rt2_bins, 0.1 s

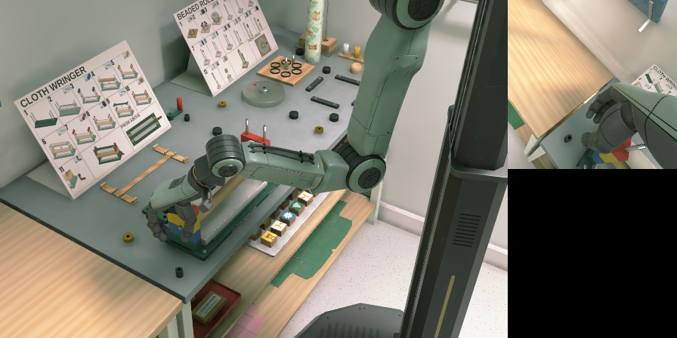R 513 228 130, -1 0 -100, 100 -5 -1, 30, tips 19 32 149, 31 80 150, 8 81 150, -13 49 80. Base. Camera 111 1189 1119, 17 -77 -62, -98 -22 0

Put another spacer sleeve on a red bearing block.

0 128 129 116 127 128 123 188 128 128 128 128 128 128 128 128 128 128 128 128 128 128 128
